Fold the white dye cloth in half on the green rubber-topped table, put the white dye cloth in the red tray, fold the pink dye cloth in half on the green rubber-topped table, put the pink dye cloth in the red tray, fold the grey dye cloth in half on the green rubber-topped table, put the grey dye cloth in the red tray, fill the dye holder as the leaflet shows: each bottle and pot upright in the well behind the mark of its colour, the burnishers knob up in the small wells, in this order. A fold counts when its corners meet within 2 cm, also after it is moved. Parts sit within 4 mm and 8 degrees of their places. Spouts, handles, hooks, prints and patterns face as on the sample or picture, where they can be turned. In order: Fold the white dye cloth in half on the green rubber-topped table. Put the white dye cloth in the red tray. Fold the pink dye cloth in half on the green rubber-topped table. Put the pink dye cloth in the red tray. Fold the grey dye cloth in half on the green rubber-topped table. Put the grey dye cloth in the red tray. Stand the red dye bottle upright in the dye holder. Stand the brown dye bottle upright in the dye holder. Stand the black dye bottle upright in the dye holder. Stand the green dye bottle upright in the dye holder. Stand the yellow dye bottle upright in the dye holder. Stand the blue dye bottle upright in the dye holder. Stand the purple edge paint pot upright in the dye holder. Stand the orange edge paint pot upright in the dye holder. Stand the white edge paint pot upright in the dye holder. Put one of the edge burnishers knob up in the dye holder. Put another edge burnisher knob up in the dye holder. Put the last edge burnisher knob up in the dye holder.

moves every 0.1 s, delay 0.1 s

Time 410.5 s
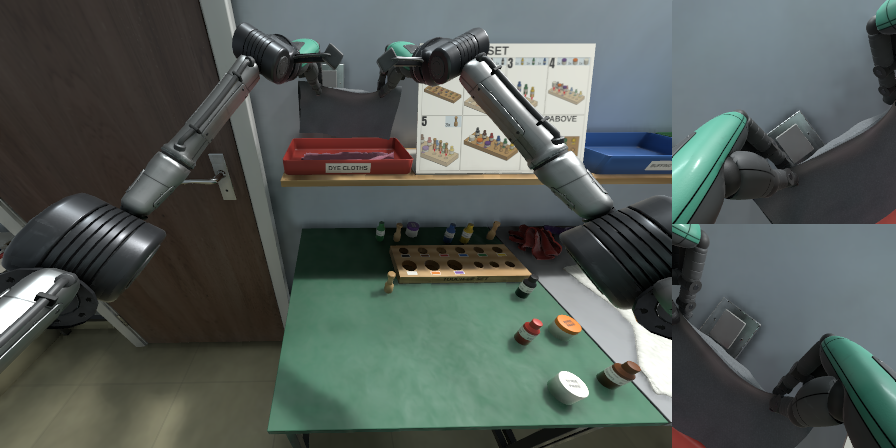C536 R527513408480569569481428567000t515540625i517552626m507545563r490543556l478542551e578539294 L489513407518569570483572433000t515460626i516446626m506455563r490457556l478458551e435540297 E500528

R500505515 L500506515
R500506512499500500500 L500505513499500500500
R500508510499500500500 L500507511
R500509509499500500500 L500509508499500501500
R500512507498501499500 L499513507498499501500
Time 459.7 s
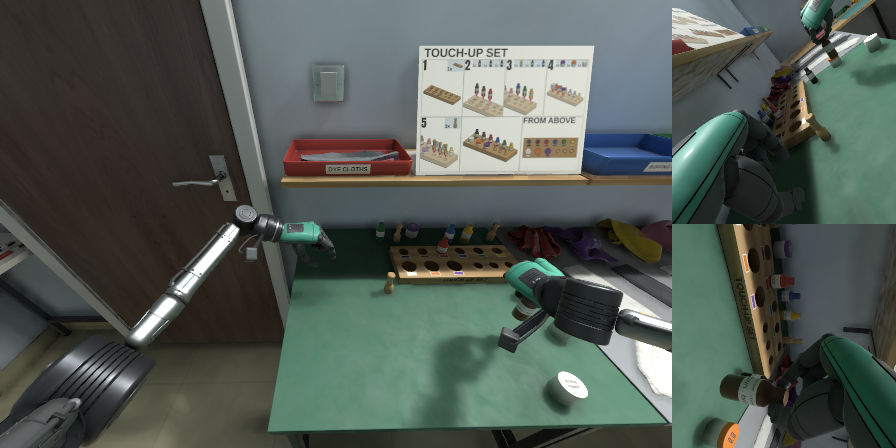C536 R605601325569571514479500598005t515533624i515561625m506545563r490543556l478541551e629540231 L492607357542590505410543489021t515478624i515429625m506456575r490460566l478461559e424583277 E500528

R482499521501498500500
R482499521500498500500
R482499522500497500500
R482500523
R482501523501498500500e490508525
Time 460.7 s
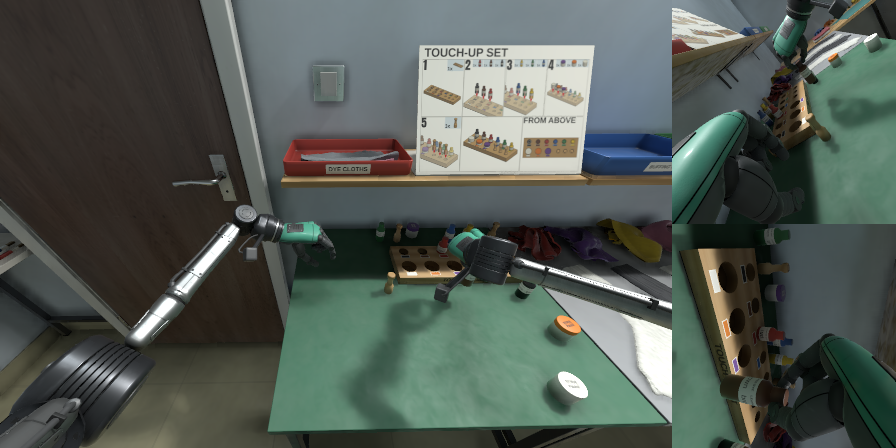C536 R585601351567571520471500596005t515533624i515561625m506545563r490543556l478541551e618553259 L492607356542590505410543489021t515478624i515429625m506456575r490460566l478461559e424583277 E500528

R486500526500497500500
R487501526500497500500
R488500526
R489501526501498500500
R491501526501497501500
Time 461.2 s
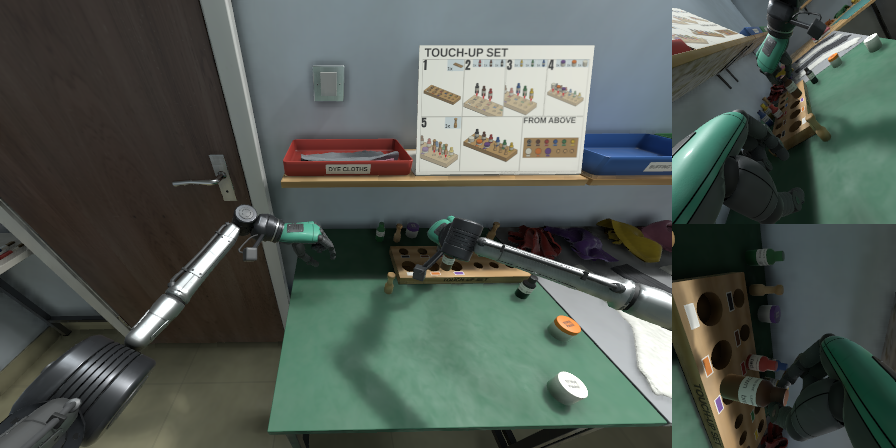C536 R579602364567571522468500595005t515533624i515561625m506545563r490543556l478541551e611555268 L492607356542590505410543489021t515478624i515429625m506456575r490460566l478461559e424583277 E500528

R493501525500497501500
R495501525500498500500e486499515
R496503525501498500500
R497505525
R498508523
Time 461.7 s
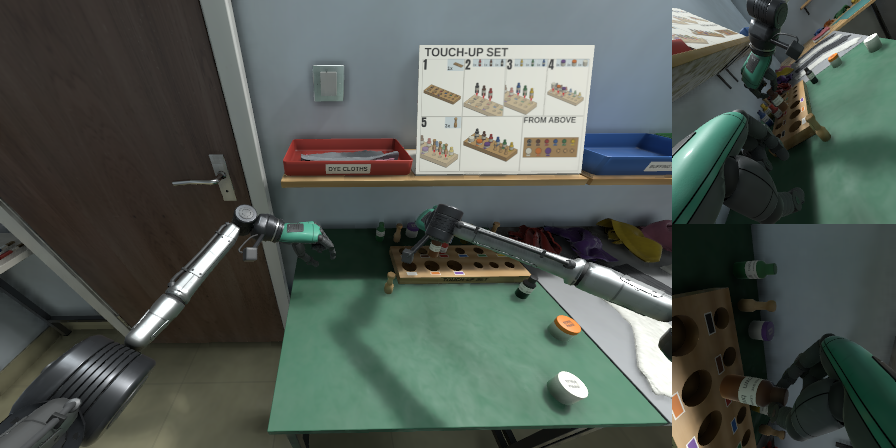C536 R575603379565571525465500594005t515533624i515561625m506545563r490543556l478541551e602557277 L492607356542590505410543489021t515478624i515429625m506456575r490460566l478461559e424583277 E500528

R499510521
R499510517
R499509513
R500506509
R501503506
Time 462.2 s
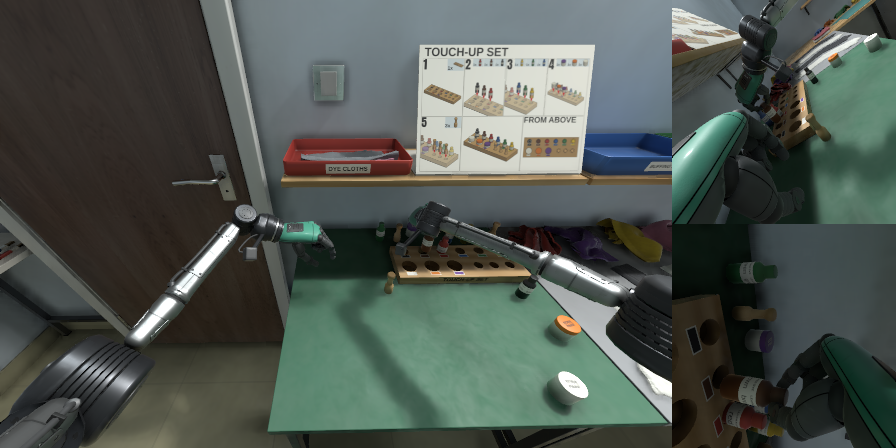C536 R575608388565571525464500593005t515533624i515561625m506545563r490543556l478541551e594559282 L492607356542590505410543489021t515478624i515429625m506456575r490460566l478461559e424583277 E500528

R500501503
hold
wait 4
R500500500
hold
R499501500499500500500
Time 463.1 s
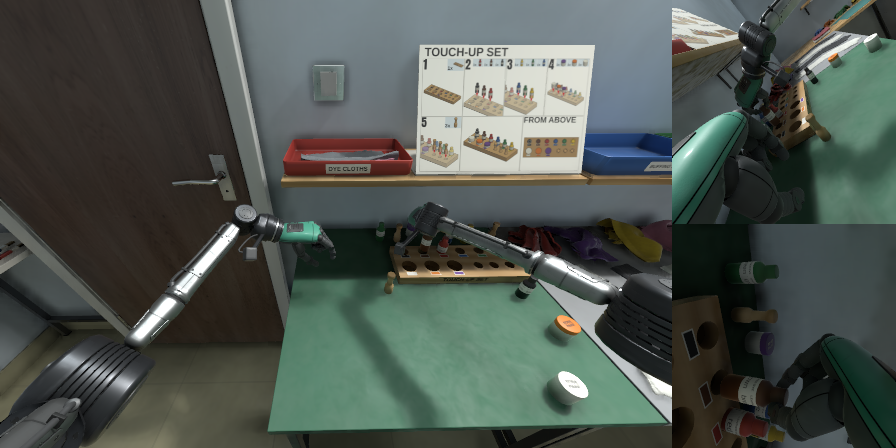C536 R575609390565571526464499593005t515533624i515561625m506545563r490543556l478541551e594559282 L492607356542590505410543489021t515478624i515429625m506456575r490460566l478461559e424583277 E500528

R498501499
R497502499
R497503499499500499500
R498504500
R499503500
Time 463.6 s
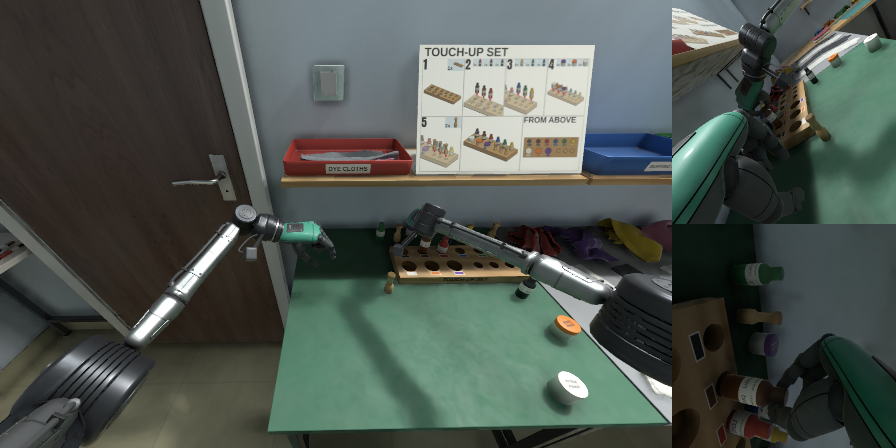C536 R574611390566571524464501593005t515533624i515561625m506545563r490543556l478541551e592559283 L492607356542590505410543489021t515478624i515429625m506456575r490460566l478461559e424583277 E500528

R500504500
R500504500
R500504499
R500504499
R500505500
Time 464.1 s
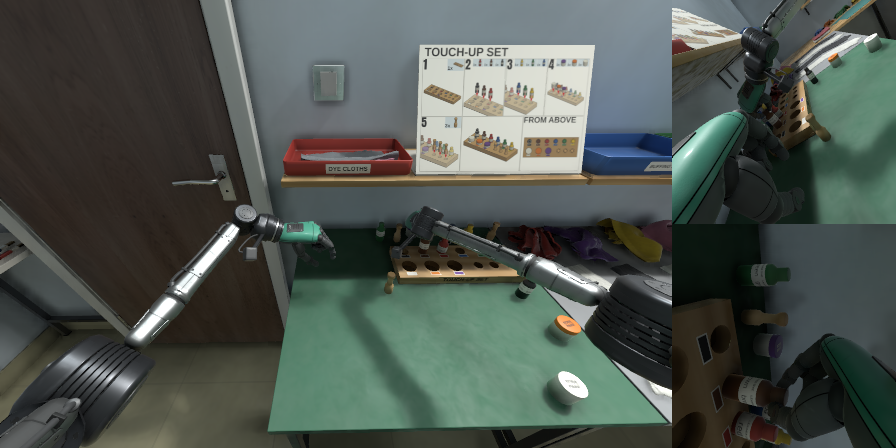C536 R574613390566571524464501593005t515533624i515561625m506545563r490543556l478541551e592560283 L492607356542590505410543489021t515478624i515429625m506456575r490460566l478461559e424583277 E500528

R500505500
R500504499
R499504499
R499505500
R500505500
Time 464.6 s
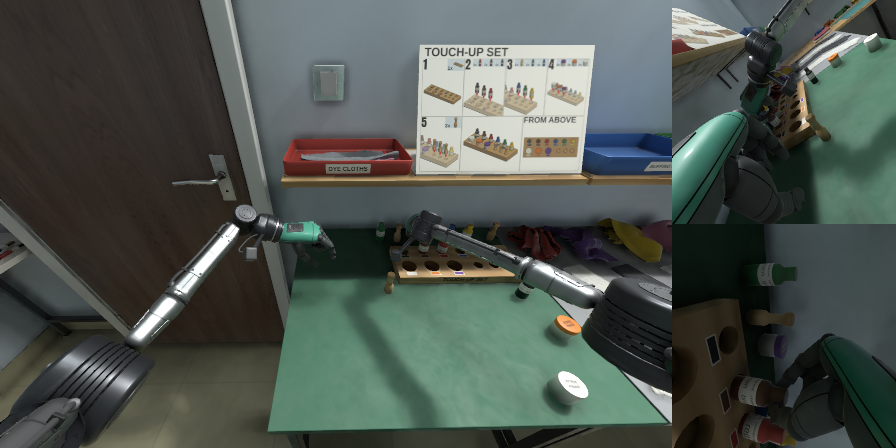C536 R574615390566571524464501593005t515533624i515561625m506545563r490543556l478541551e591561283 L492607356542590505410543489021t515478624i515429625m506456575r490460566l478461559e424583277 E500528

R500503500
R500502499
R500502499
hold
R500500500
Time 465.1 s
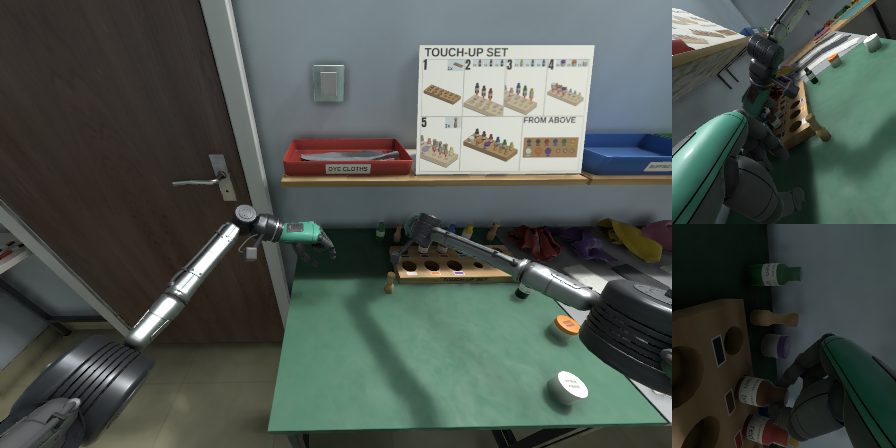C536 R574617390566571524464501593005t515533624i515561625m506545563r490543556l478541551e591562283 L492607356542590505410543489021t515478624i515429625m506456575r490460566l478461559e424583277 E500528

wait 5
Rt502513496i502487496l500501500
Rt501505499i501495499l500501500
Rt500499500i500501500l500499500
R500500500t500499500i500501500l500499500
Rt500498500i500502500
Rt500498500i500502500
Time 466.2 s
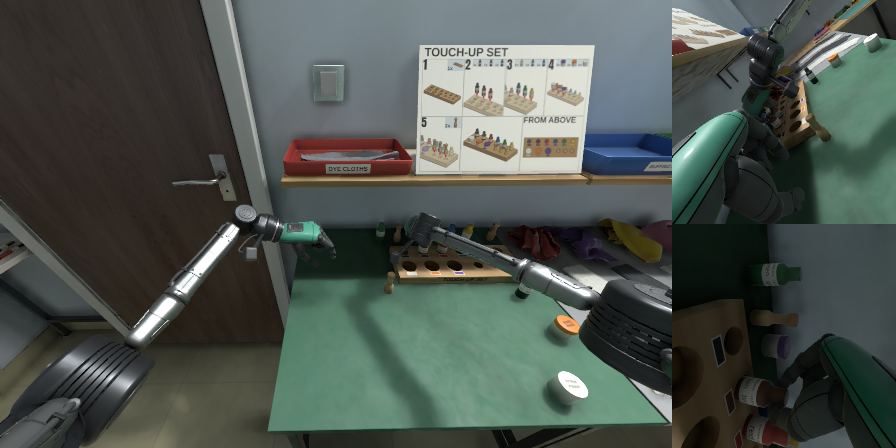C536 R574617390566571524464501593008t515531624i515563625m506545563r490543556l478541551e591562283 L492607356542590505410543489021t515478624i515429625m506456575r490460566l478461559e424583277 E500528

Rt500495500i500505500m500500501r500499501l501500501
Rt501493500i500507500m500498504r500499504l501500503
Rm500497506l501499503
Rt500496500m500498508r500499507l501499506
Rm500500506r500500504
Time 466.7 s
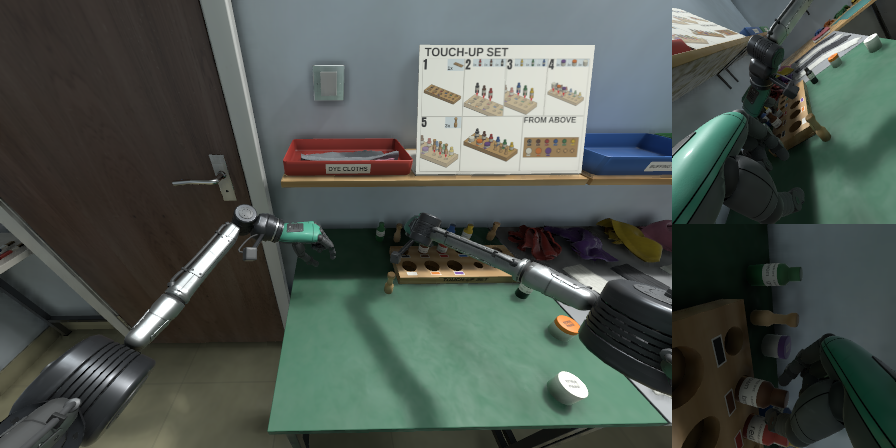C536 R574617390566571524464501593017t515524624i515570625m506543567r490542560l478540554e591562283 L492607356542590505410543489021t515478624i515429625m506456575r490460566l478461559e424583277 E500528

Rm500501505r500500503l500500503
Rm500500502r500500502l500500502
Rm500501502
Rr500500502
Rr500499501
Rr500499501
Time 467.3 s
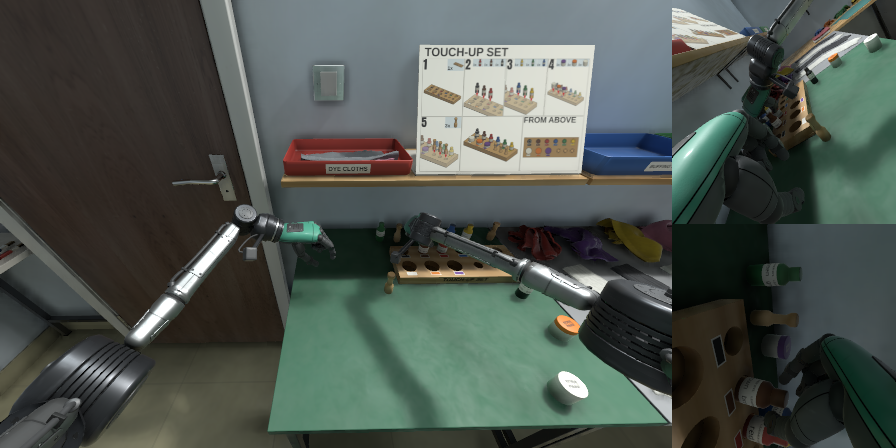C536 R574617390566571524464501593019t515523624i515571625m506544574r490541565l478540559e591562283 L492607356542590505410543489021t515478624i515429625m506456575r490460566l478461559e424583277 E500528

hold
R499497500
R498494499
R496489499
R495486499
R496483497
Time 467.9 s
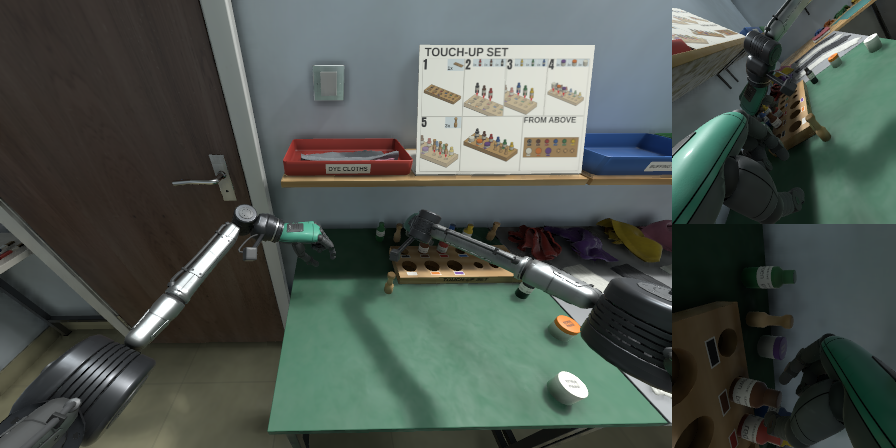C536 R572613389566571524464501593019t515523624i515571625m506544574r490540566l478540559e591561283 L492607356542590505410543489021t515478624i515429625m506456575r490460566l478461559e424583277 E500528

R498483495
R502486493
R507489490t500499500i499501500
R513491487
R517493484501500500500
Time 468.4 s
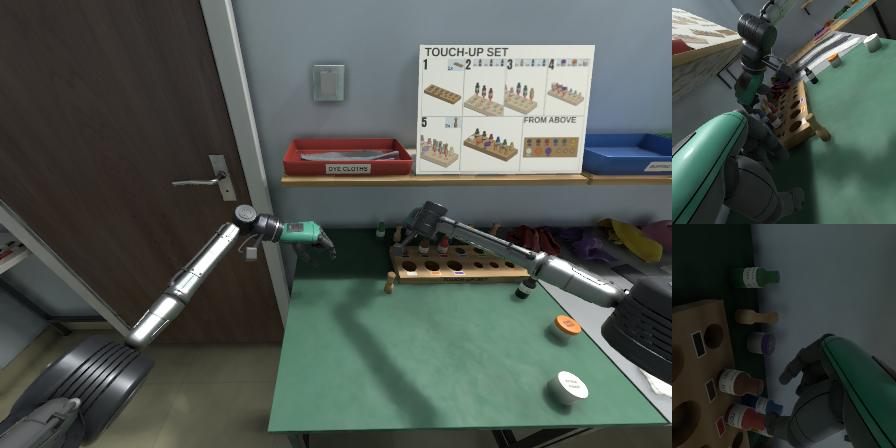C536 R574607386566571524464501593020t515522624i515571625m506544574r490540566l478540559e595559281 L492607356542590505410543489021t515478624i515429625m506456575r490460566l478461559e424583277 E500528

R520494482
R522494481
R524495480
R525496480
R526497481
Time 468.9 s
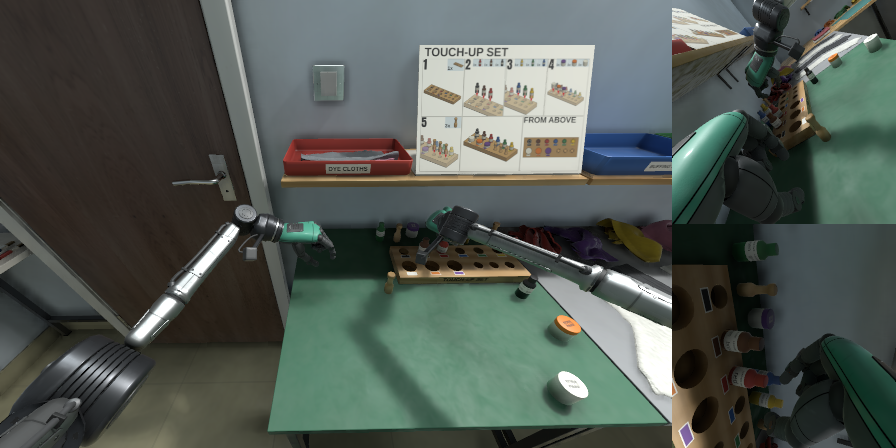C536 R585604376566571525464500593021t515522624i515572625m506544574r490540566l478540559e607557272 L492607356542590505410543489021t515478624i515429625m506456575r490460566l478461559e424583277 E500528

R525497482e519491480
R523499484e516491482
R522499486e514492483
R523500487
R524500487
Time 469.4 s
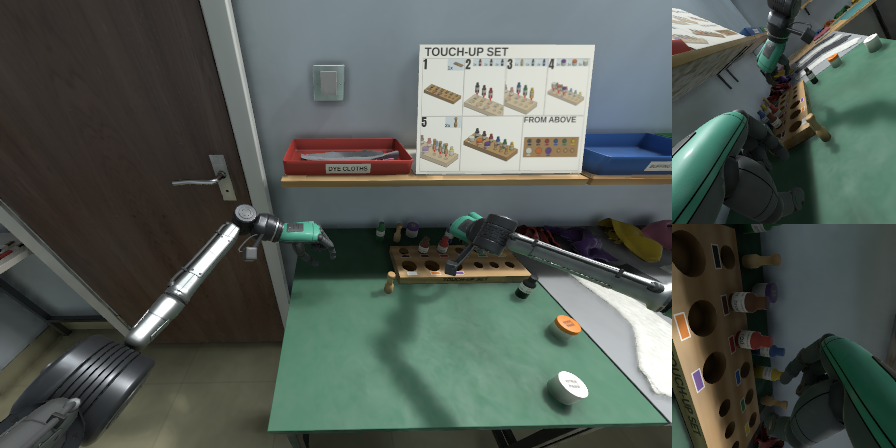C536 R597603367566571525464500593021t515522624i515572625m506544574r490540566l478540559e616553262 L492607356542590505410543489021t515478624i515429625m506456575r490460566l478461559e424583277 E500528

R524500487
R525500488
R525500488
R525501488
R525501489
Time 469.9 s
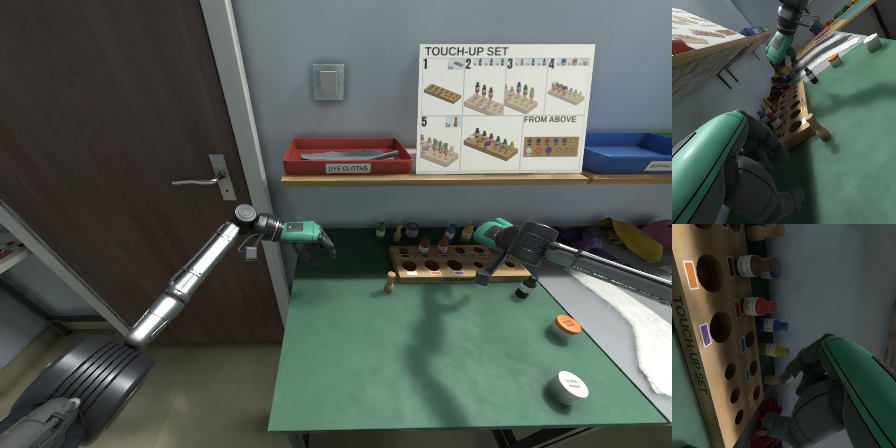C536 R612603360566571525464500593021t515522624i515572625m506544574r490540566l478540559e623549250 L492607356542590505410543489021t515478624i515429625m506456575r490460566l478461559e424583277 E500528

R525501490
R525501490
R524501490
R522501491
R521501492
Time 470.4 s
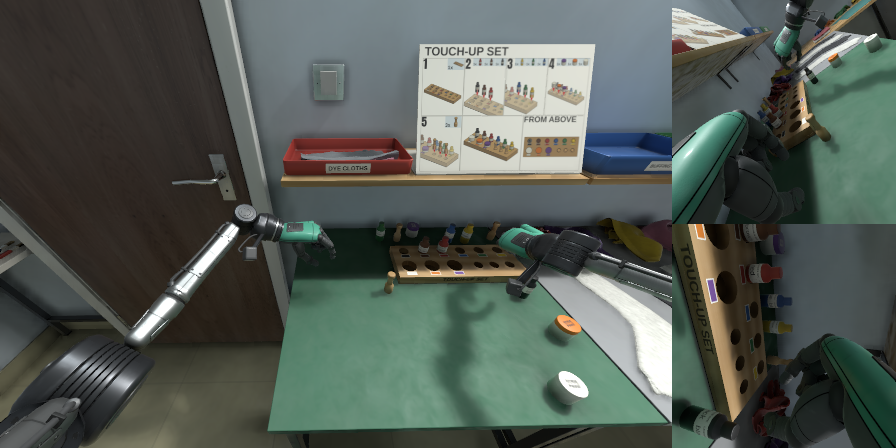C536 R623604355566571525464500593021t515522624i515572625m506544574r490540566l478540559e626546244 L492607356542590505410543489021t515478624i515429625m506456575r490460566l478461559e424583277 E500528

R520503493
R518505494
R515509495
R512513496
R509514497
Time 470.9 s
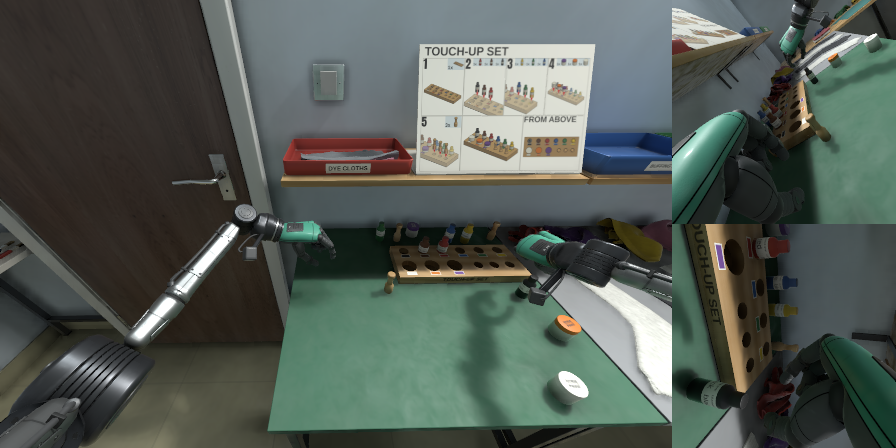C536 R633607352566571525464500593021t515522624i515572625m506544574r490540566l478540559e627545240 L492607356542590505410543489021t515478624i515429625m506456575r490460566l478461559e424583277 E500528

R506512498
R504508498
R502505499
hold
hold
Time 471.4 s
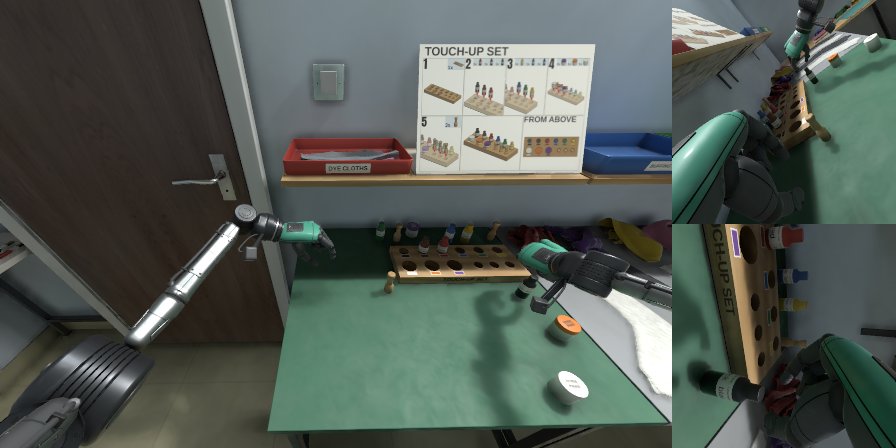C536 R635612351566571525464500593021t515522624i515572625m506544574r490540566l478540559e627545240 L492607356542590505410543489021t515478624i515429625m506456575r490460566l478461559e424583277 E500528

hold
R500500500
R500501500
R500502500
R500504500
R500505500
R500506499501500500500
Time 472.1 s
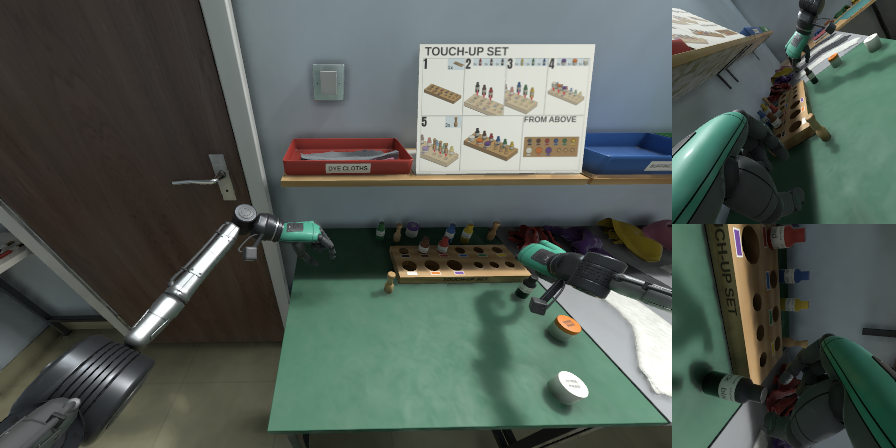C536 R635613352566571525464500593021t515522624i515572625m506544574r490540566l478540559e627546240 L492607356542590505410543489021t515478624i515429625m506456575r490460566l478461559e424583277 E500528

R501505499
R501505500
R500505500
R499506500
R500505499
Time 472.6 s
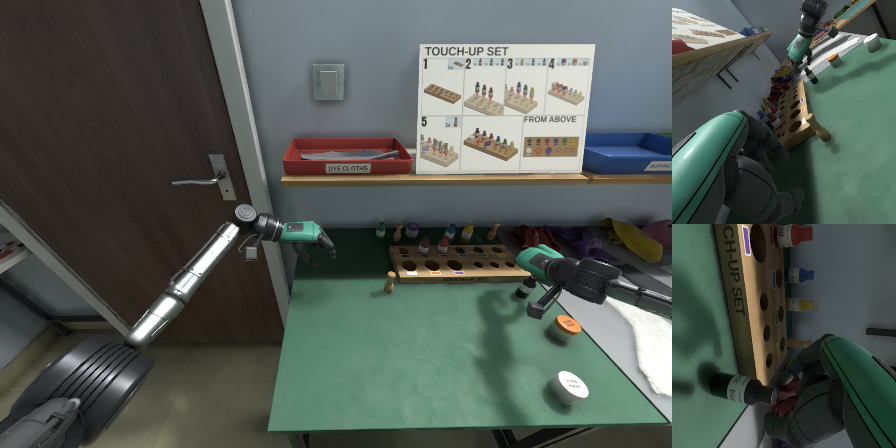C536 R635616352566571526464499593021t515522624i515572625m506544574r490540566l478540559e626547241 L492607356542590505410543489021t515478624i515429625m506456575r490460566l478461559e424583277 E500528

R501505499
R501505500
R500504500
R499502500
hold
